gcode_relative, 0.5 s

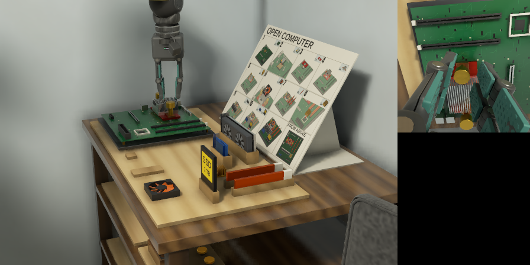R 840 -54 123, 1 0 -100, -65 76 -1, 30. Camera -215 -1078 544, 71 62 -35, 66 -76 -1

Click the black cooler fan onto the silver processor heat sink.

G91 G1 X-62.1 Y-53.1 Z-3.5 A-0.2 B0.5 C43.5 S29.5
